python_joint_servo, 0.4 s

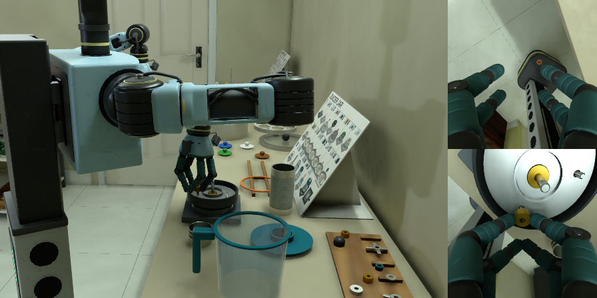R joints 94 30 -101 132 -85 83 -15, 260 -65 89, -13 -7 -99, 43 -90 1, 14, tips 19 -15 131, 19 15 131, -19 5 130, -19 -6 130. L joints 123 106 -98 134 -80 112 -32, 289 392 215, 0 0 -100, 47 -88 0, 42, tips 18 29 131, 19 -29 131, -19 -29 131, -19 29 131. Torso joints 676. Base. Camera -199 -992 521, 48 82 -31, 87 -50 2
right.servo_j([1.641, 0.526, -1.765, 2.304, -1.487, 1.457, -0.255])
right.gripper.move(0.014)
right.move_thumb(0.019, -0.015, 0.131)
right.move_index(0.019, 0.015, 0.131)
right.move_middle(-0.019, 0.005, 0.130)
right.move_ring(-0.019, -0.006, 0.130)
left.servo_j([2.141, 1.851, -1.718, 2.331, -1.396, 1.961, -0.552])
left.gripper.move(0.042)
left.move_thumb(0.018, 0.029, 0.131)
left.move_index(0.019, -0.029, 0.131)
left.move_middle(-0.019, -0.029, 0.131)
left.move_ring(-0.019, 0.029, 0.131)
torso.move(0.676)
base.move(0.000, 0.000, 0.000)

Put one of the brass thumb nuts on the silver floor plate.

right.servo_j([1.614, 0.525, -1.796, 2.294, -1.529, 1.435, -0.260])
right.gripper.move(0.000)
right.move_thumb(0.019, -0.004, 0.127)
right.move_index(0.019, -0.001, 0.124)
right.move_middle(-0.019, -0.008, 0.123)
right.move_ring(-0.019, 0.007, 0.123)
left.gripper.move(0.043)
left.move_middle(-0.019, -0.030, 0.131)
